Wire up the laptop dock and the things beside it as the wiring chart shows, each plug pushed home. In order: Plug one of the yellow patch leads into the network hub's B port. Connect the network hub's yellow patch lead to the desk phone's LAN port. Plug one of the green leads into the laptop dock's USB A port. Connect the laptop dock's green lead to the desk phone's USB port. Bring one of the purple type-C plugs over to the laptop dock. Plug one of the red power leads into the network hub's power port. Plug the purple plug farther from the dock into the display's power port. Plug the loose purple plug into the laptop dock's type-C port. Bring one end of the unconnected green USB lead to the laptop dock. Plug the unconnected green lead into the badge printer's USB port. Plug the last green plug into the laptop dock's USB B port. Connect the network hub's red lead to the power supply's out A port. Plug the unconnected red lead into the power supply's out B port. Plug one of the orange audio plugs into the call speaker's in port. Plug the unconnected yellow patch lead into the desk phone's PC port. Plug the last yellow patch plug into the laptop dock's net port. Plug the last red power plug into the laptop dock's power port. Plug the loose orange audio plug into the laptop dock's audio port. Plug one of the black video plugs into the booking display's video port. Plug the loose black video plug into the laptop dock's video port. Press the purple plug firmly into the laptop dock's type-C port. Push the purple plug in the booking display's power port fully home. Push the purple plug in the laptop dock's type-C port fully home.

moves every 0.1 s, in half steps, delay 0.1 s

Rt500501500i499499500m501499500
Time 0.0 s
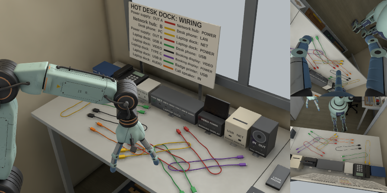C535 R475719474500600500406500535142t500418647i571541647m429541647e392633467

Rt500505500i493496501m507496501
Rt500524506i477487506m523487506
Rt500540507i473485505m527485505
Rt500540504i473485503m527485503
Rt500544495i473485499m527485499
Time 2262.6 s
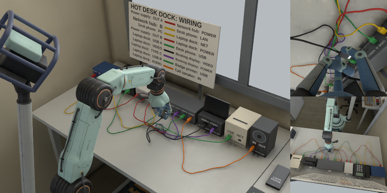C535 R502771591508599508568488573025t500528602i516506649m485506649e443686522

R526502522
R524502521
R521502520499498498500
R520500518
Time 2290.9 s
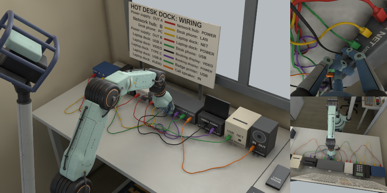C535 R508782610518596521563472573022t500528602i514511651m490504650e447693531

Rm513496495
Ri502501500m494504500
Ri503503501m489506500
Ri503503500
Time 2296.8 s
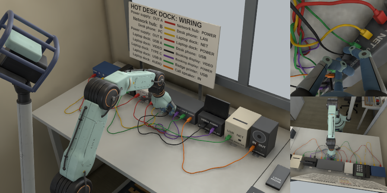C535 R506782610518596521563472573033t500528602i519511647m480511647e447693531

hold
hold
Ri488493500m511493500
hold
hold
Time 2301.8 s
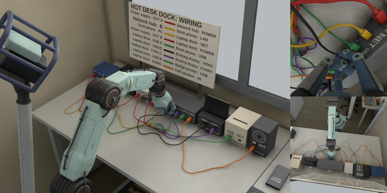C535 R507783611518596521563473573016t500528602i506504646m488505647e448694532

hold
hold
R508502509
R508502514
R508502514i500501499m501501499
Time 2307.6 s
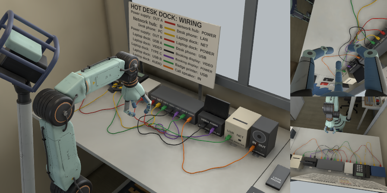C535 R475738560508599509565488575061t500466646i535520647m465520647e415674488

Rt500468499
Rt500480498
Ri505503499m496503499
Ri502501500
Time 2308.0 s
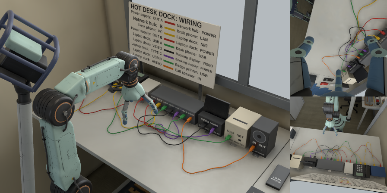C535 R475738560508599509565488575142t500421647i569540647m430540647e415674488

Rt500499500
Rt500505500i495497500m504498500
Rt500515503i488493503m512493503
Rt500539507i473485506m527484506
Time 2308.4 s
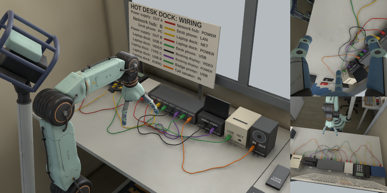C535 R475738560508599509565488575142t500420647i570540647m431540647e415674488

Rt500539505i473485504m527484504
Rt500542498i473485501m527484501
Rt500544487i474485497m526485497
Rt500542480i476486495m523486495
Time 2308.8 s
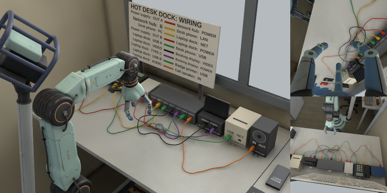C535 R475738560508599509565488575069t500465653i540524652m460523652e415674488

Rt500538471
Rt500530467
Rt500522474
Rt500511485
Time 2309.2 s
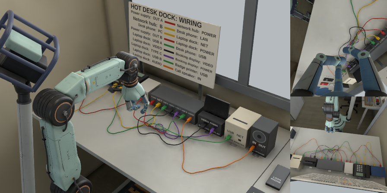C535 R475738560508599509565488575023t500517621i517510647m482510647e415674488

Rt500503491
hold
R503502501t500500496
R512508512t500500497
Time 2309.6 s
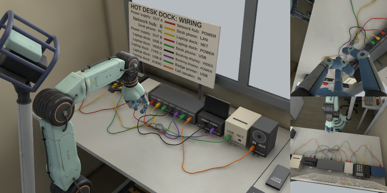C535 R475738560508599509565488575028t500528603i516510647m483509647e415674488

R520516523502500499500
R528524532503500498500
R533528536502500496500
R537532539502500496500
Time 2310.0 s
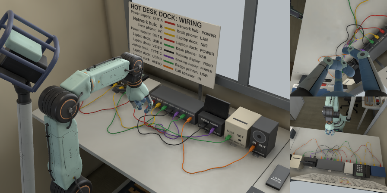C535 R480742566509599510565486575028t500528600i516510647m483509647e418674492

R539534542505500497500t500500501
R542536548505500497500
R544538551504500495500t500500502
R544538551504500495500
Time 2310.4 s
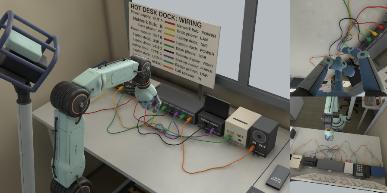C535 R489750576511599513564483575028t500528601i516510647m483509647e426676501

R545540550504500495500
R548542551505500497500
R546540552505500497500
R546540552506500494500
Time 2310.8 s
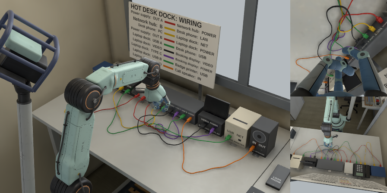C535 R500758587513598515564480574028t500528603i516510647m483509647e435680512

R544540551506500494500
R537542543
R531546537504500495500
R528548532
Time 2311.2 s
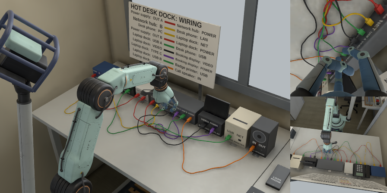C535 R509768597515597518564476574028t500528603i516510647m483509647e443686522

R524542530505500497500
R521540525
R515534517503500498500
R508520509
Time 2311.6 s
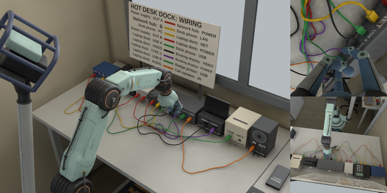C535 R514777603517596520563474573028t500528603i516510647m483509647e448692528

hold
R500500500
hold
hold
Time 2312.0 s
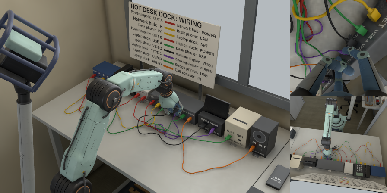C535 R515779604518596521563473573028t500528603i516510647m483509647e449693529

hold
R500502500
R501506502499498498500
R503510501
R502510499
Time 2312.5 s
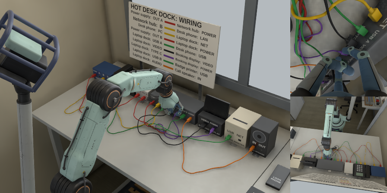C535 R515780604518596521562472573028t500528603i516510647m483509647e449693529

R500510500
R500510500
R500508500
R500506500
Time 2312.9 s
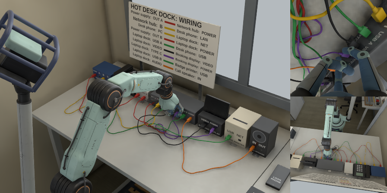C535 R515782604518596521562472573028t500528603i516510647m483509647e450693529

R500504500
Rm501500500
Rm501501500
hold
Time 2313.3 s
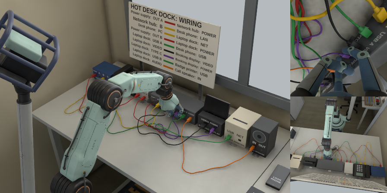C535 R515782604518596521562472573028t500528603i516510647m484509647e450693530

hold
Rm499500500
hold
Ri490494500m507495500
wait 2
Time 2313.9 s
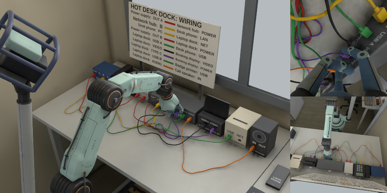C535 R515782604518596521562472573026t500528603i515509647m485509647e450693530

hold
hold
hold
hold
hold
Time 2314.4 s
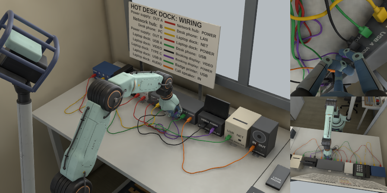C535 R515782604518596521562472573016t500528603i508505647m490506647e450693530

hold
Rt500500499
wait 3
R501500502
R502502503
R502502503
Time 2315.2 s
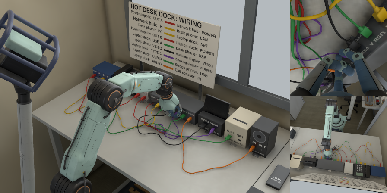C535 R515782604518596521562472573016t500528602i508504647m490505647e450694530

R502500503t500500501
R505500504m502500500
R505500504m503501499
Rt500500499i499503499m504503499
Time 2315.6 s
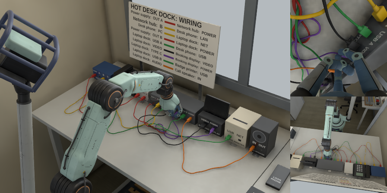C535 R516783605518596520562473573015t500528603i508502647m490503647e450694530

R502500503i498505499m505505499
Ri498507499m505506499
Rt500500501i496508500m505508500
Ri495509500m505509500
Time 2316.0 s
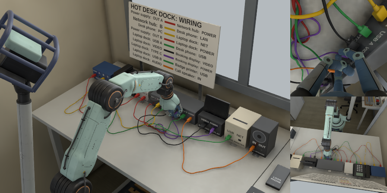C535 R516783605518596520562473573015t500528602i509503646m492504646e451694531

Ri493509501m504509501
hold
R506500506
hold
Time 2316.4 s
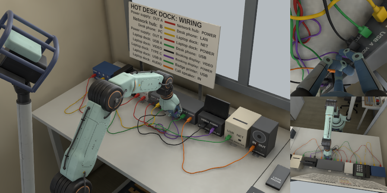C535 R515783605518596520562473573015t500528603i507505648m491506647e451694530

R508500507
Rt500500499i500499498m500499499
Ri499499497m500499498
Ri499500497m500500498
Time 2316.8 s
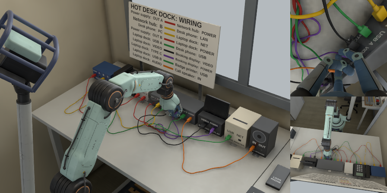C535 R516782605518596520562473573014t500528602i508502646m491503646e451694531

Ri497504498m500504499
Rt500500501i496507500m501507501
Ri495510502m501510503
hold
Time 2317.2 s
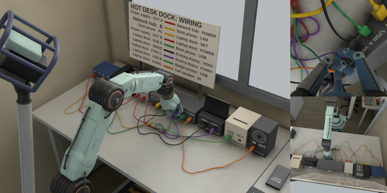C535 R516783605518596520562473573014t500528602i508502645m491503645e451695531

hold
R506502506i499502501m501501501
R507504508i499503501m502502501
R507504508t500500499m502503501
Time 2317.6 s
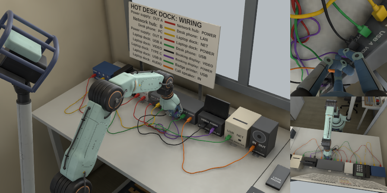C535 R516783605518596520562473573014t500528603i508502646m491503646e451695531

R506502506i497508502m502507502
R506500506i496511502m502510502
Ri495514500m502514501
hold
hold
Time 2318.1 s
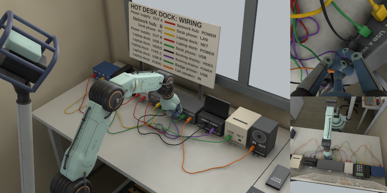C535 R516783605518596520562473573014t500528602i508502647m492502647e451695531

Ri499502500m500502500
Ri498503500m500503500
Ri497505500m500506501
R507500505i496510500m500510501
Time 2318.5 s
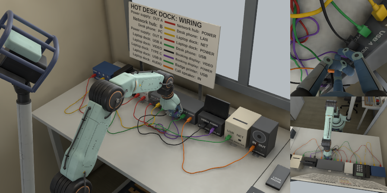C535 R516783606518596520562473573014t500528602i508500646m491501646e451695531

R507498505i495513501m501514502
R508498507i495517501m501517503
hold
hold
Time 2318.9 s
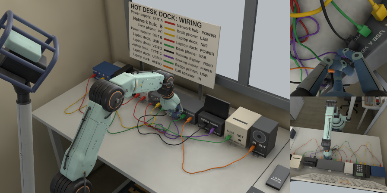C535 R516783606518596520562473574014t500528602i507501646m491503646e451695531

Ri499503501m501502501
Ri499505501m502503501
Ri498508502m502505501
Ri497514502m502510502
